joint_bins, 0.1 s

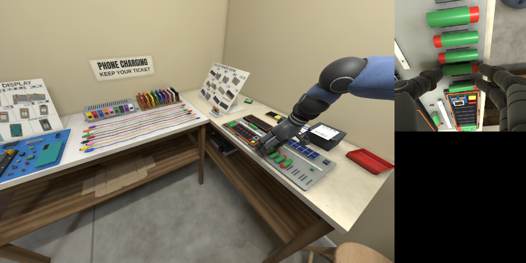R joints 114 42 -103 122 -70 9 40, 684 -110 37, 15 21 -97, -67 74 5, 60, tips 0 -42 177, 15 41 178, -15 40 178. Torso joints 445. Camera 136 28 475, 74 31 -60, 38 -92 -1

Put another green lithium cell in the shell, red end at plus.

128 128 128 128 128 128 128 87 128 132 127 128 125 127 128 125 127 128
